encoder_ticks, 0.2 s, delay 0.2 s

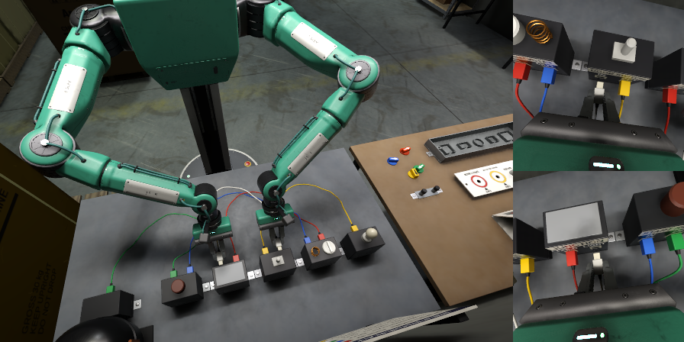R joints 77 18 -110 86 45 -60 -92, 674 -40 57, 50 0 -86, 0 -100 0, 17. L joints 85 29 -121 92 47 -50 -92, 677 154 57, 50 0 -87, -1 -100 -1, 17. Torso joints 728. Base. Camera 921 24 831, -56 14 -82, 25 97 -1
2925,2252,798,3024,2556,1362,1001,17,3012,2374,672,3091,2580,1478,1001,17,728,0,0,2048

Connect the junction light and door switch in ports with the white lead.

2925,2243,803,2995,2569,1370,986,0,3010,2369,674,3070,2584,1484,995,0,728,0,0,2048
